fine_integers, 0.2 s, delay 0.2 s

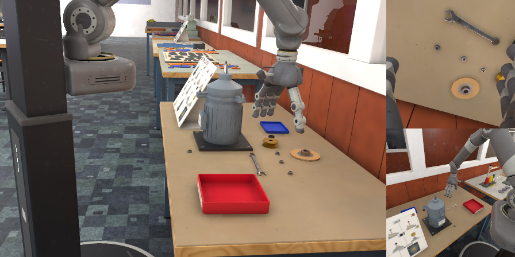R 541 -294 180, 1 0 -100, 15 99 0, 152, tips 0 -89 177, 30 86 179, 0 87 179, -30 88 179. Base. Camera -317 -1035 488, 55 77 -31, 82 -57 4
54132,-29437,18009,2374,31246,-21,15230,0,-8871,17684,3034,8621,17861,0,8702,17877,-3034,8775,17852,0,0,0

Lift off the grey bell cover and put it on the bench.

51142,-21247,23087,-976,31390,51,15230,0,-8791,17681,3034,8628,17853,0,8786,17864,-3034,8736,17801,-1,0,-2
